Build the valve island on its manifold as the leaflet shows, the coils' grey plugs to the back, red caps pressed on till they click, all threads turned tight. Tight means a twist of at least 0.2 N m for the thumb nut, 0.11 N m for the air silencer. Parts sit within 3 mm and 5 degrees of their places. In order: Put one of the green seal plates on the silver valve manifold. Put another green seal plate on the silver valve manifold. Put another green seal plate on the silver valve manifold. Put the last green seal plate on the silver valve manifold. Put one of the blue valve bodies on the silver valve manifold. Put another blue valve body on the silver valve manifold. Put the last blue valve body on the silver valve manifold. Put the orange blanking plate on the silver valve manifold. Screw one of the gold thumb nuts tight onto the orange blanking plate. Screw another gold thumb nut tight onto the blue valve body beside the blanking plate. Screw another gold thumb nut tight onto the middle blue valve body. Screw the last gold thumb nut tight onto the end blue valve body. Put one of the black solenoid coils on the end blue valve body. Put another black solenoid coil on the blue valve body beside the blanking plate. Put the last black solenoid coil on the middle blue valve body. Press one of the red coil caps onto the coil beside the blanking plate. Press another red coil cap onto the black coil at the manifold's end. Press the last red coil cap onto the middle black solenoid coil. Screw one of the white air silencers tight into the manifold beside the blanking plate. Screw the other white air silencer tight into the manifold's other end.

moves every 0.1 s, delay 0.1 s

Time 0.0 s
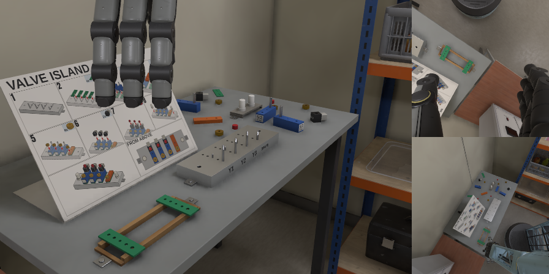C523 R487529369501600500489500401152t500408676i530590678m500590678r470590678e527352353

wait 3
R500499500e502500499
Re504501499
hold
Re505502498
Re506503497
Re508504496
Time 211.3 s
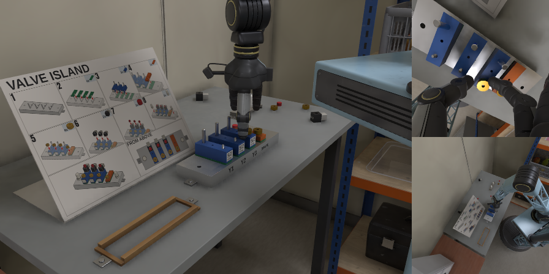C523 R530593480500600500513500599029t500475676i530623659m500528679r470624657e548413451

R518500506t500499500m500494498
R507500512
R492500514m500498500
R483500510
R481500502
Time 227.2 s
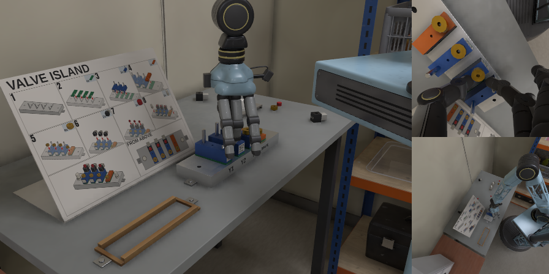C523 R520593469500600500522500402023t500473676i530601673m500520677r470602673e557413469

R521500507
R515500511i500509495
R500500513t500506498
R487500510t500503499i500505497r500505496
R479500501t500501500i500508494r500509493
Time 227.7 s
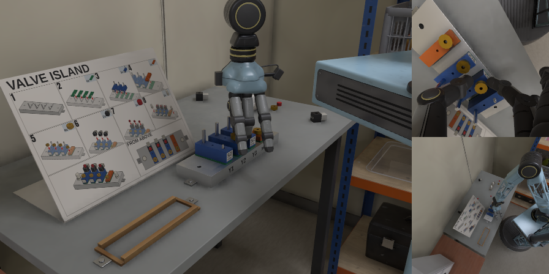C523 R524593474501600499522499402026t500475676i530612667m500525678r470612667e560413472

R479500493i500508494m500498500
R487501487t500499500m500494499
R500500486
R514499491i500503498m500499500r500503498
R521500499i500503497r500503497
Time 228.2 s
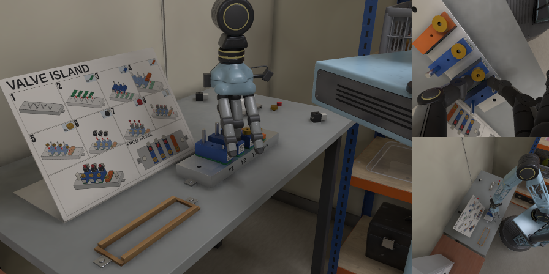C523 R520593469500600500522500402026t500473676i530621660m500522678r470621661e557413469

R522500508i500502498
R515500512t500505499
R500500513t500506499
R487501509t500503500i500501499r500501499
R479500501t500501500r500502499
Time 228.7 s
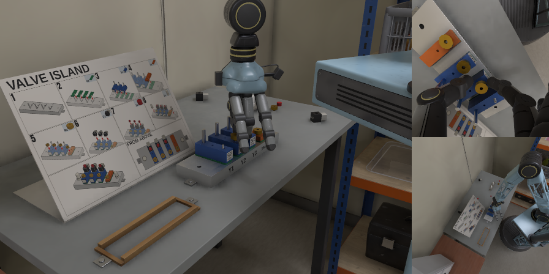C523 R524593474501600499522499402026t500475676i530623658m500525679r470623658e560413473

R479499493i500501499
R487500487m500494499
R500500486m500495499
R514500491m500499499
R521500499i500501500
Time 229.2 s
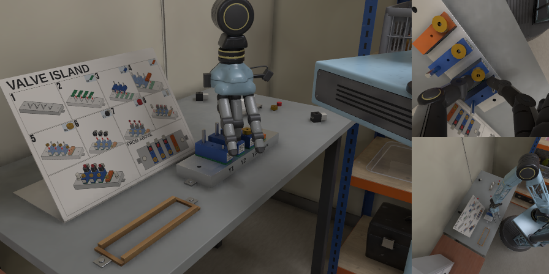C523 R520593469500600500522499402026t500473676i530624657m500522678r470625657e557413469

R522500508m500501500
R516500512
R500500513t500505498
R487501509t500502499
R479500501e491504498
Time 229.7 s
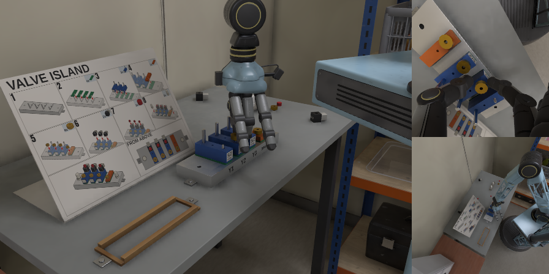C523 R524593474501600499522499402027t500475675i530625657m500525678r470624657e560413473

R480500493e488503492
R487500487m500494499e489501488
R501500486m500495499e494498489
R514499491m500498500e501495491
R521500498e505495496
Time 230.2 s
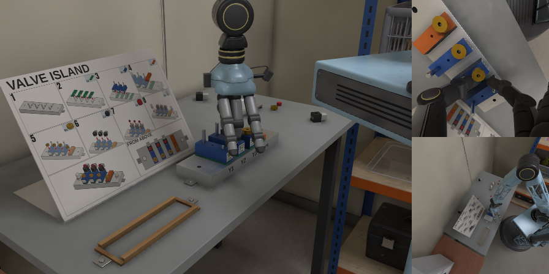C523 R520593469500600500522500402026t500473676i530625657m500522678r470624657e556413468

R521501507t500502500m500501500e509497504
R515500512t500506499e509499509
R500500514t500506499e505502511
R487500510t500503500e500504509
R480500501t500501500e494505503
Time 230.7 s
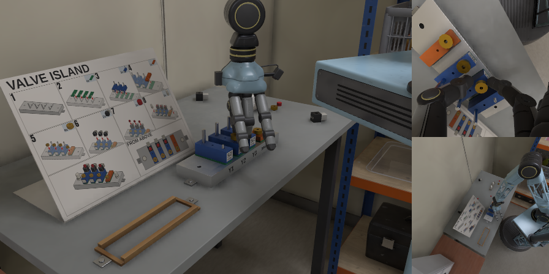C523 R524593474501600499522499402027t500475676i530625657m500526679r470624657e559413472

R479500493t500499500e491504497
R487500487t500499500m500494499e491501491
R500500486m500495499e495498489
R515499491m500498500e501495491
R521500499e505495497
